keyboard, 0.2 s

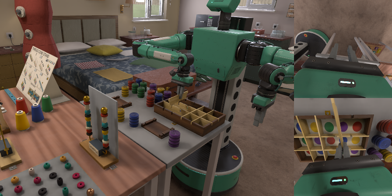R 201 478 1116, -6 100 -6, -79 -1 62, 4. L 484 441 787, 0 100 0, -74 0 -68, 32. Base. Camera 591, 1 41 91, 100 -4 0

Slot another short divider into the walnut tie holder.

R> d26 f9 s5 e6 x4
